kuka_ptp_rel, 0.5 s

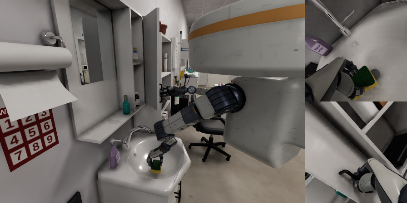R joints 67 23 -66 74 -103 13 -105, 614 86 1166, 8 99 -11, 100 -8 -1, 0, tips 15 40 124, 21 51 126, 4 48 125, -13 52 121, -28 55 109. L joints 48 27 -98 65 21 -64 120, 469 210 710, 0 0 -100, -69 -72 0, 43, tips 16 -13 125, 21 -72 126, 4 -71 126, -13 -68 122, -28 -67 109. Torso joints 641. Camera -251 609 1375, 85 -45 -27, -48 -88 -2

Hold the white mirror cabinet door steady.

R: PTP_REL {A1 0.03, A2 -0.05, A3 -0.04, A4 -0.09, A5 0.14, A6 -0.02, A7 -0.12}
L: PTP_REL {A1 -3.79, A2 -8.28, A3 0.77, A4 -17.26, A5 -0.95, A6 8.75, A7 -1.28}
L: GRIP(28.5)
